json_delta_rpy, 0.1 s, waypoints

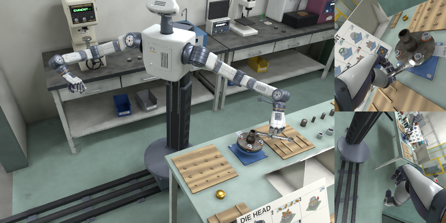R 439 -421 993, 24 9 -97, -36 93 0, 22, tips 16 21 107, 17 72 108, 7 44 74, -10 40 66, -22 39 60. L 94 700 906, 0 0 -100, -96 -29 0, 15, tips 15 -33 124, 24 -62 125, 6 -63 125, -10 -43 56, -22 -42 51. Base. Camera 1307 775 1906, -67 -41 -61, -52 85 -1

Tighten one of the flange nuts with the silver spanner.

{"right": {"position": {"x": 0.2, "y": 0.0, "z": 0.1}, "rotation": {"roll": 0.0, "pitch": 0.3, "yaw": -0.3}, "grip": 0.24, "thumb": {"thumb_x": 0.0, "thumb_y": 0.4, "thumb_z": 0.5}, "index": {"index_x": 0.0, "index_y": 0.7, "index_z": 0.0}, "middle": {"middle_x": 0.0, "middle_y": 0.0, "middle_z": 0.1}, "ring": {"ring_x": -0.1, "ring_y": 0.0, "ring_z": -0.1}, "little": {"little_x": 0.2, "little_y": 0.0, "little_z": 0.0}}, "left": {"position": {"x": 3.4, "y": 2.1, "z": 0.0}, "rotation": {"roll": 0.0, "pitch": 0.0, "yaw": -3.0}, "grip": 0.00, "thumb": {"thumb_x": 3.2, "thumb_y": -22.1, "thumb_z": -8.1}, "index": {"index_x": -2.1, "index_y": 11.0, "index_z": -3.6}, "middle": {"middle_x": -0.5, "middle_y": 9.3, "middle_z": -3.9}, "ring": {"ring_x": -0.1, "ring_y": -0.2, "ring_z": -0.2}, "little": {"little_x": 0.5, "little_y": 0.4, "little_z": 0.9}}}
